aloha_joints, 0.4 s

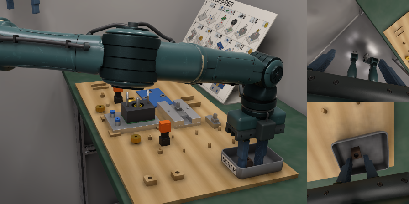R joints 98 76 -115 60 -79 76 -73, 412 -636 29, 0 0 -100, 82 -58 0, 30. L joints 116 35 -98 87 -70 98 -128, 490 169 255, 0 0 -100, 0 -100 0, 110. Torso joints 328. Base. Camera -305 -877 484, 75 52 -40, 57 -82 1
[2.017, 0.608, -1.715, 1.512, -1.213, 1.707, -2.239, 1.00, 1.712, 1.331, -2.014, 1.045, -1.385, 1.326, -1.272, 0.27, 0.328, 0.000, 0.000, 0.000]

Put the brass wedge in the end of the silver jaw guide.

[2.017, 0.608, -1.714, 1.511, -1.213, 1.707, -2.239, 1.00, 1.852, 1.357, -1.939, 1.222, -1.484, 1.504, -1.103, 0.31, 0.328, 0.000, 0.000, 0.000]
